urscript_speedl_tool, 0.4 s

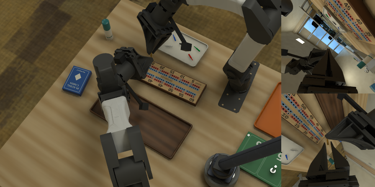R -68 1142 709, -56 78 -26, -60 -61 -53, 16. L -75 1160 683, 56 23 80, -77 50 39, 1. Camera 2055, -8 89 44, 100 9 0

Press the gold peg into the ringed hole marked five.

speedl(in_tool([-0.004, -0.002, 0.002, -0.01, 0.65, 0.01]), a=5) # right
rq_move(200) # right
speedl(in_tool([-0.006, 0.014, -0.001, 0.30, 0.03, 0.57]), a=5) # left
rq_move(255) # left
